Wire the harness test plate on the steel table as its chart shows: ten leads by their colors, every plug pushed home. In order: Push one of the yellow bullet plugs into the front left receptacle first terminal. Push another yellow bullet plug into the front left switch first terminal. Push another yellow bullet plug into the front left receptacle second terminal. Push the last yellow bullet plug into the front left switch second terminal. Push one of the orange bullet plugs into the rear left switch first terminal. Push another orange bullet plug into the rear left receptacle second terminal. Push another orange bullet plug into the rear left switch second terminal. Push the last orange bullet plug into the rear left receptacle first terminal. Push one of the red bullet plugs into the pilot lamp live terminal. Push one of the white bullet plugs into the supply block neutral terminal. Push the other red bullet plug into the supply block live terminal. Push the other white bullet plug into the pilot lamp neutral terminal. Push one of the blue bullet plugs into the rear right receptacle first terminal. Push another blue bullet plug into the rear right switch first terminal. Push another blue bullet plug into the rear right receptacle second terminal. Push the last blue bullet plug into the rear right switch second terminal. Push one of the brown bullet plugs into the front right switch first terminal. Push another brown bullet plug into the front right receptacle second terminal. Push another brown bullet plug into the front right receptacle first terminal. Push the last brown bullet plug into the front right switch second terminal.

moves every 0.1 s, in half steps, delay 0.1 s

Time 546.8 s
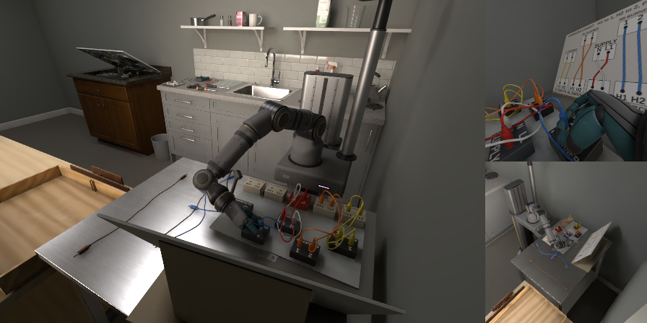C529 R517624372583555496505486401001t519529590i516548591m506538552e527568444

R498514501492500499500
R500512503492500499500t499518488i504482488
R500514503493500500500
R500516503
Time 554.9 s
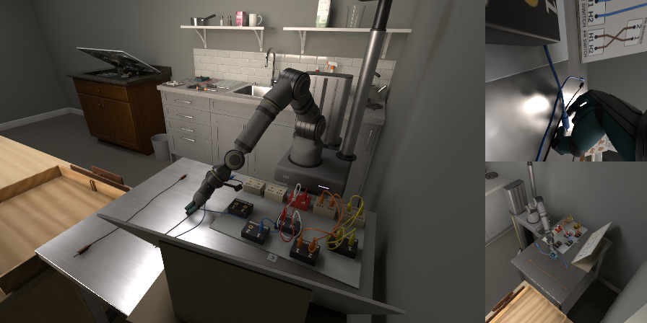C529 R462633402443579524461500408011t514523591i515556591m506536562e543543452

Rt501500500
hold
hold
Rt501505500i500496500
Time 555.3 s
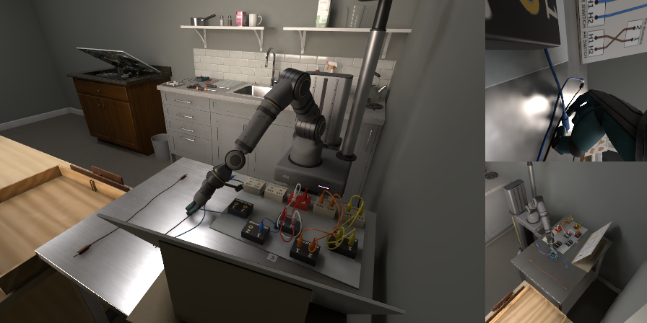C529 R462633402443579524461500408011t514523590i515556591m506536562e543543452

hold
Ri501496500
Ri500495500
hold
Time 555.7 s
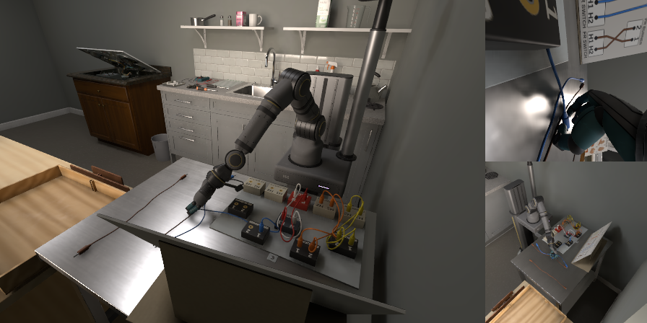C529 R462633402443579524461500408004t514527590i515551591m506536562e543543452

Rt500501500i500496500
Rt500498500i500499500
Rt501504498i501495498m500500499
Rt501511495i502489494m500500498
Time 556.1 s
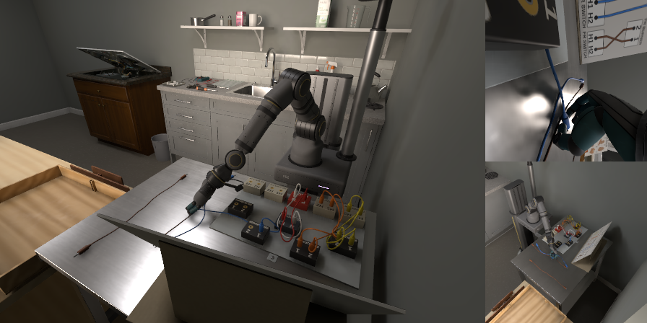C529 R462633402443579524461500408002t515528590i515548591m506536561e543543452

R500502500t502515492i503486491m500500497
Rt501510496i502490495m500500497
Rt501505498i501494498m500500497
Rm500500497
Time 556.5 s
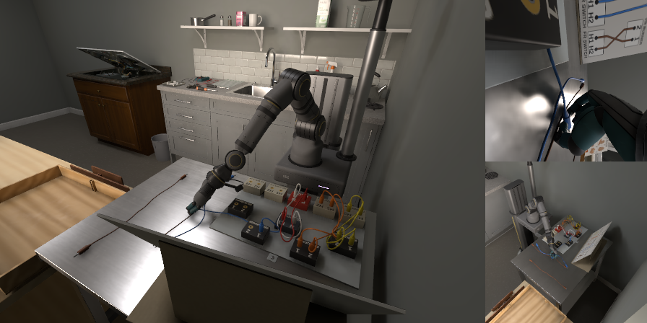C529 R462633402443579524461500408000t515529589i516547591m506536558e543543452

Rt501507497i501492497
Rt501509496i502491495m500500497
Rt501511495i502489494
Rt501513494i502488493
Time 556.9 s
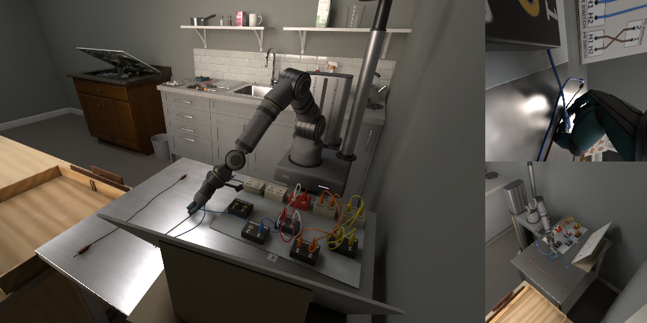C529 R462633402443579524461500408000t514529589i517547591m506536555e543542452

Rt502514493i501487492m500501498
hold
Rt503514493i502487492
hold
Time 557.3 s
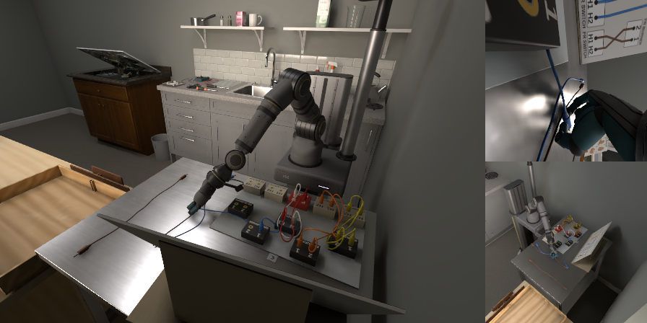C529 R462633402443579524461500408000t514530589i516546591m506537553e543543452

hold
Rt502512495i502489494m500501500
Rt502512494i502488493
Rt502508496i502493496m500500502
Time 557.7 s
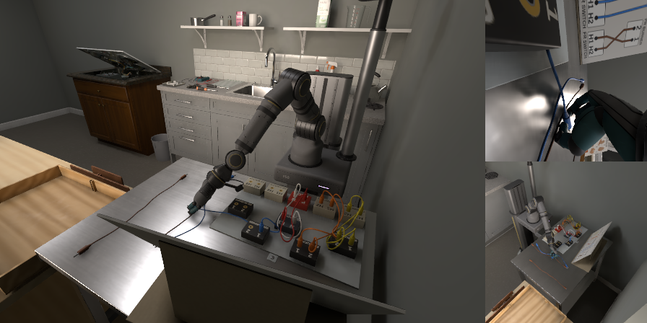C529 R462633402443579524461500408000t514530589i516546591m506538553e543543452

Rt501501499i499501499m500500505
Rt500495501i497508500m500499508
Rt500494501i497509501m500499506
Ri498508501m499500504
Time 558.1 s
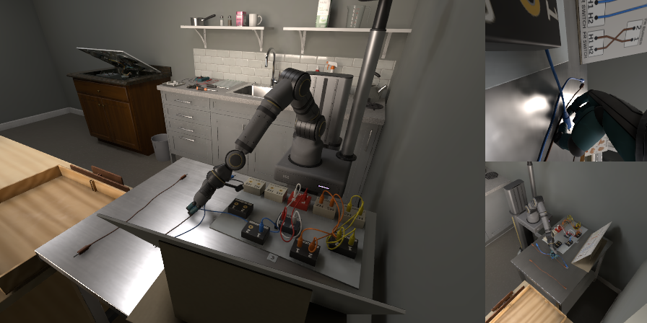C529 R462633402443579524461500408007t514525590i515553591m506537560e543543452

Rt500496501m499500503
Ri499504501m500500502
Ri500501500
R500498500t501504499i501496499m500500499
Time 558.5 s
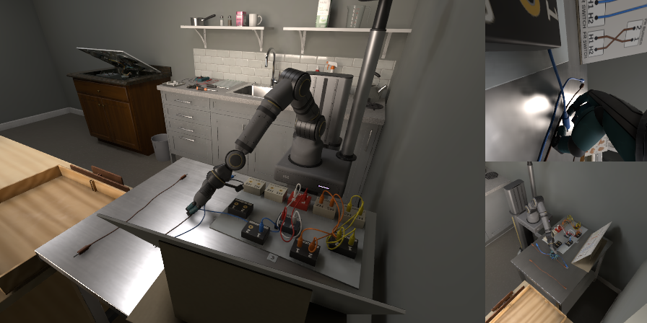C529 R462633402443579524461500408011t514523590i514557591m505537562e543543452

Rt501509497i501491497m500500497
R500496500t502514494i502487494
Rt500497501i499502501m500500501
Ri499505503
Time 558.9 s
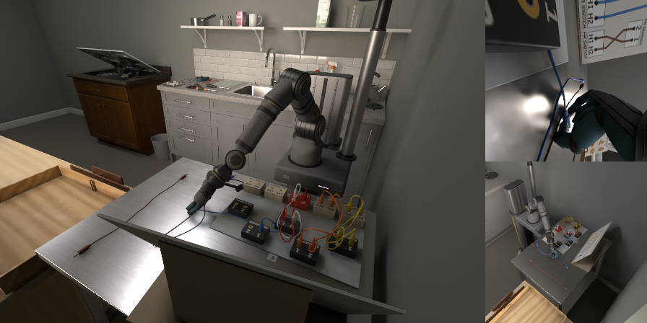C529 R462633402443579524461500408004t515528589i515552590m505537561e544542452

Rt500493502i499506503
Rt500497501i500502501
hold
hold
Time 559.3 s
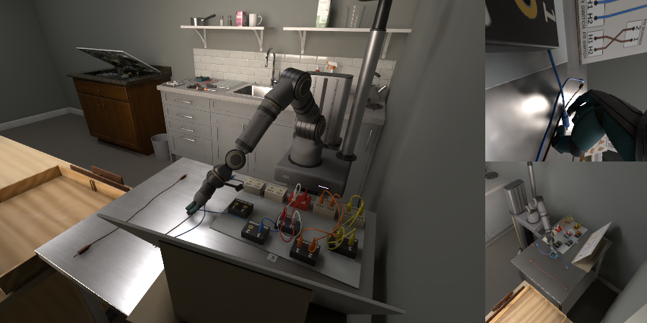C529 R462632402443579524461500408010t515524590i515555592m505537562e544542452

R502498499
R503498498t500503500i500497500
Rt500505500i500495500
R503498498i500495500
Ri501495500
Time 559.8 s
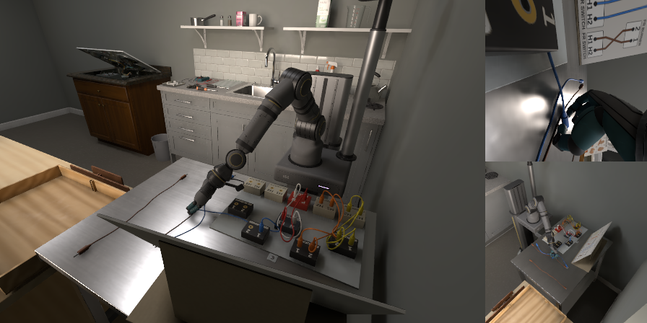C529 R463632402443579525461500408004t515528591i515551592m505537562e544542451

Ri501495500
R500500500t500499499i500497498
Rt501505496i501493495m500500498
Rt501511493i502489492m500500497
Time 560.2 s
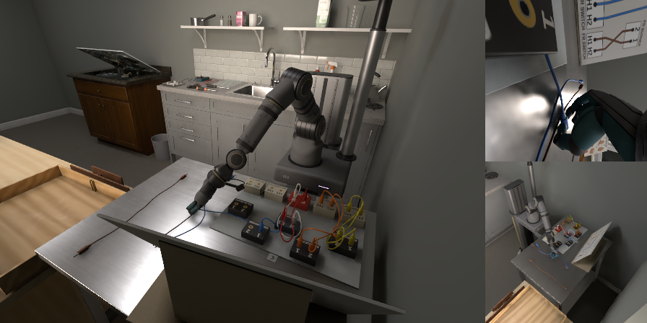C529 R463632402443579524461500408002t515528589i516548591m505537561e544542451

Rt502513493i503488493
Rt502514494i502486493m500500497
Ri501486492
Rm500500497
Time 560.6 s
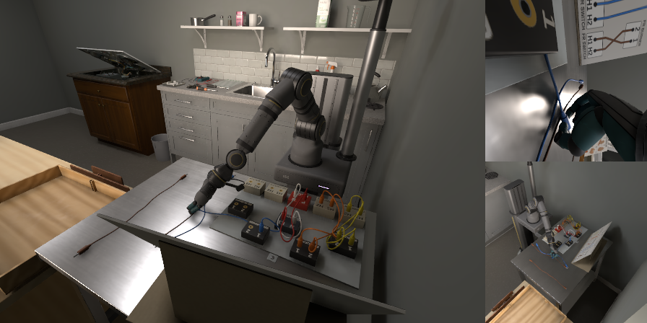C529 R463632402443579524461500408001t515529589i515547592m505537558e544542451

hold
hold
Rt502513493m500500498
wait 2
R500486500m500501498
R500470500
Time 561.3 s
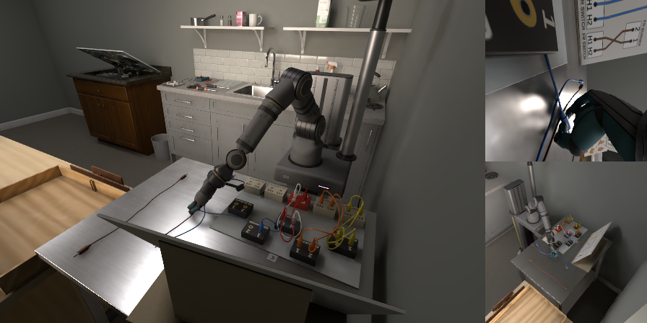C529 R463632402443579525461500408001t515529589i515547592m505537554e545542451

R500442503
R501422504
R507416513
R514424522
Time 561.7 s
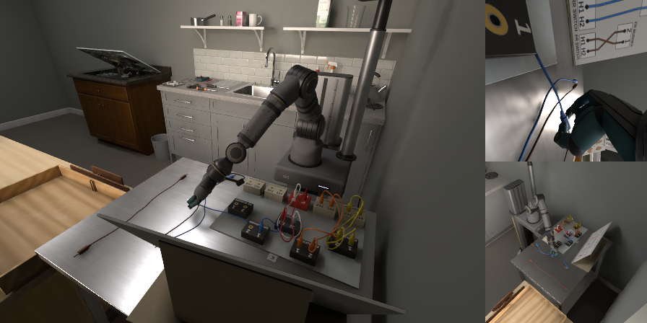C529 R463624402444579525461500408001t515529589i515547592m505538553e553539450

R519448536
R522472544
R518490542
R513498532
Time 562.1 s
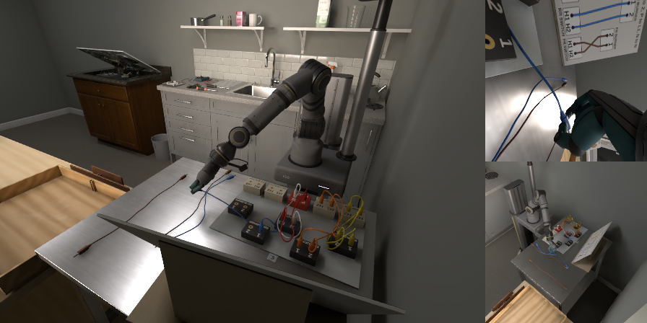C529 R466615408443579524461500408001t515529589i515547592m505538553e558535455

R508500519
hold
hold
hold
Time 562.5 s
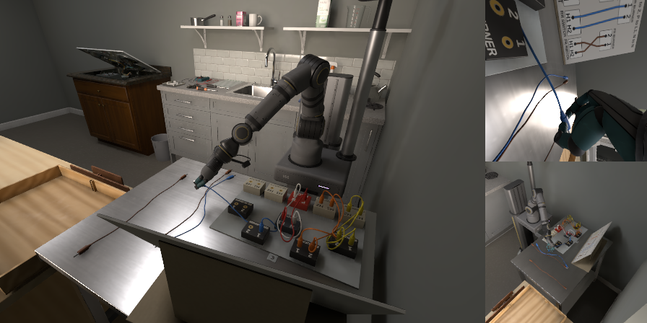C529 R467615411443579524461500408001t515529589i515547592m505538553e558533457

hold
R498486501
R498466501
R500430500499500498500
R504398499498500497500
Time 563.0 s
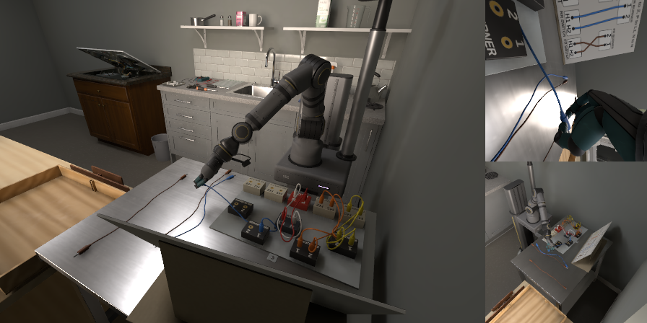C529 R467611411444579524461500408001t515529589i515547591m505538553e562533455

R517384500495498486500
R534390503492498476500
R559420510487498458500
R581450513481496440500
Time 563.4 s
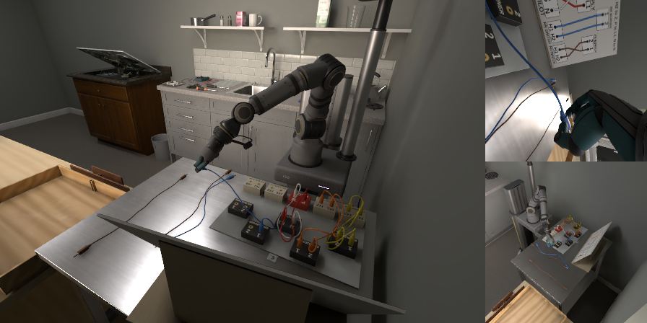C529 R472594411452585520462501407001t515529589i515547591m505538553e572532456

R607476514474494420500
R625490516471492405500
R640496517467492396500e473478569
R648500517465492390500e472486557
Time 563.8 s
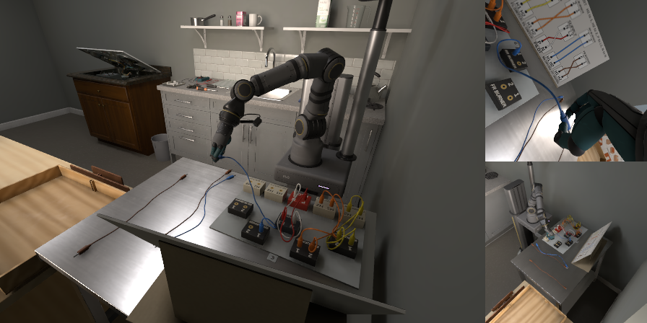C529 R492592413495600506466504406001t515529589i515547591m505538553e570528467

R652502516464490388500e475492538
R651502515464490388500e478498518
R644502515466490394500e483502497
R631504511467492403500e486506481
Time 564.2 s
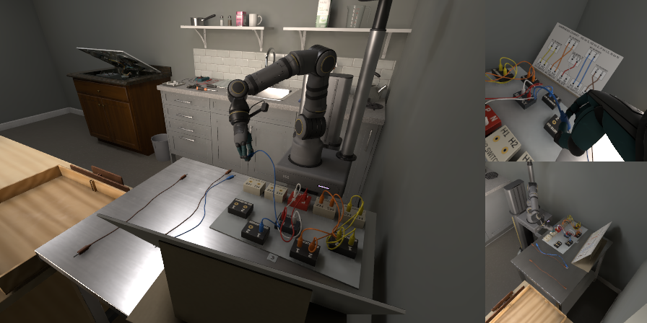C529 R518592415553584489474504404001t515529589i515547591m505538553e566527472

R610516509472494419500
R586532507478494435500
R560560504484496454500
R537586503491498470500
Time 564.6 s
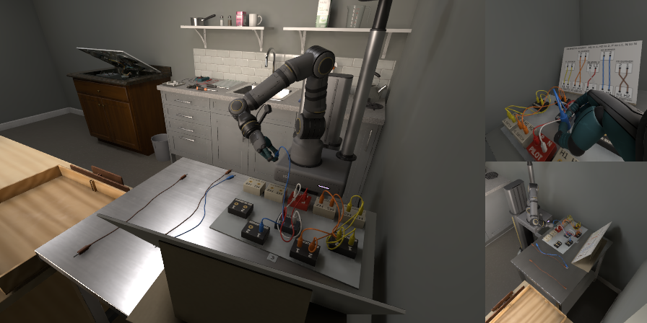C529 R535595416581556482478501402001t515529589i515547591m505538553e564529465

R518602502
R506606501e461556408
R501586502e467550430
R500564500
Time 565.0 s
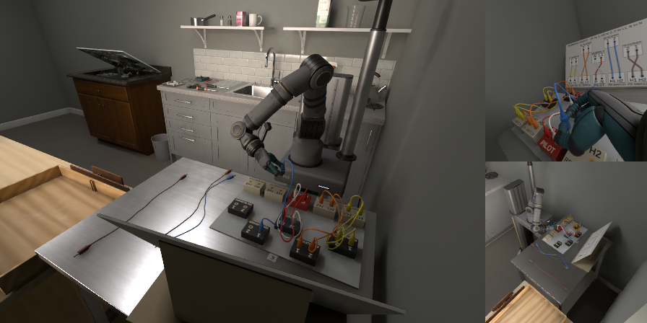C529 R537611416585549481478500402001t515529589i515547591m505538553e558537451

R500534500
R500516500
hold
hold
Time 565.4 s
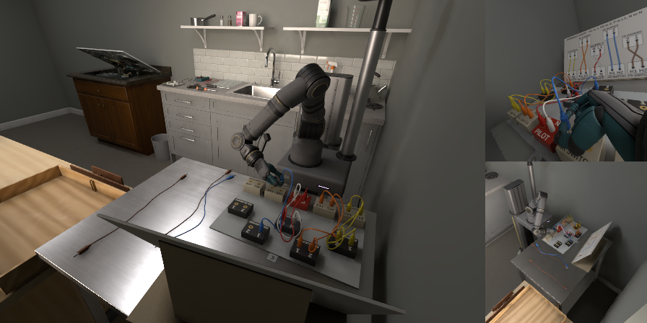C529 R537615416585550481478500402001t515529589i515547591m505538553e557540448

hold
hold
hold
hold
R499508498498500497500
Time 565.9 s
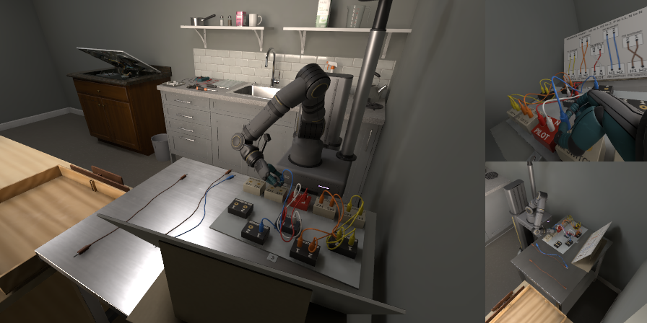C529 R537616416585550481478500402001t515529589i515547591m505538553e557540448

R499516496497500492500
R499520496
R499518498
R498512501
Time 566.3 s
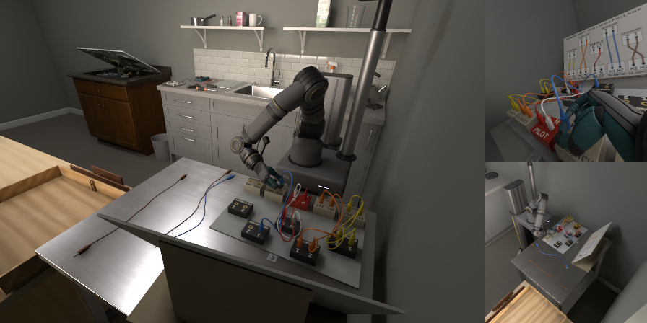C529 R537618416586547481478500402001t515529589i515547592m505538553e554542445

R500510503
hold
hold
hold
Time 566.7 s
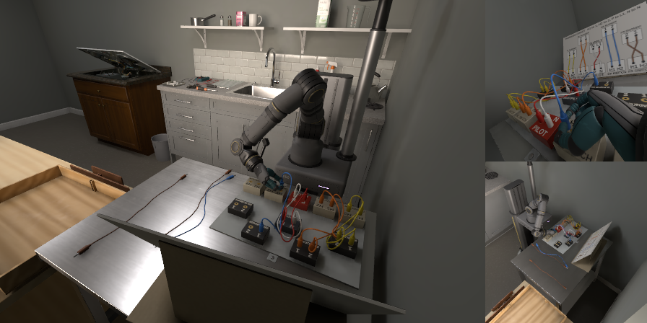C529 R537619416586547481478500402001t515529589i515547591m505538553e554543445

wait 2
R498504501
R500506500
R500508500502500506500
R497506500504500512500
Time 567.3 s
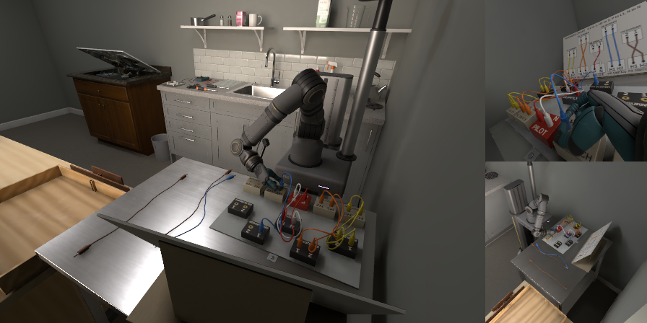C529 R537620416586547481478499402001t515529589i516547591m505538553e554543444

R498504501504500516500
R498502501504500516500
hold
hold
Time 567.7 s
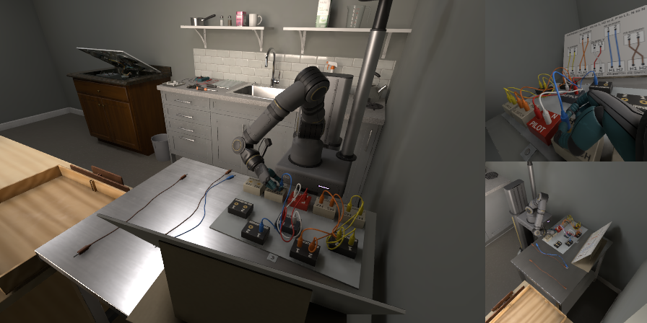C529 R537621416582555482478500402001t515529589i516547592m505538553e556541446

hold
R497500500501500502500
hold
hold
hold
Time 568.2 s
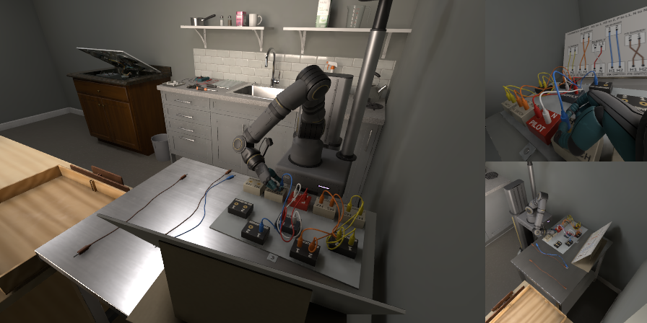C529 R537621416581556482478500402001t515529589i516547592m505538553e557540446

hold
Rt500510495i502489493
Rt500504499i501496498
R498496501t500499500i499500500
Rt500499500i499501500
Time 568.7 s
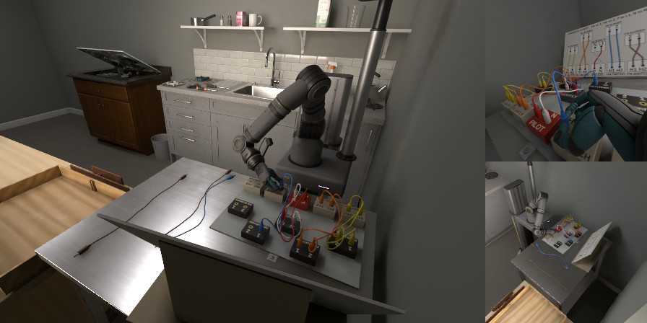C529 R537621416581556482478500402002t515528590i516548592m505538553e557540446

Rt500498500i499502500
R497500502t500498499i500502499
R495500504t500496500i499503499
R495500504498502501500t500497500i500503500
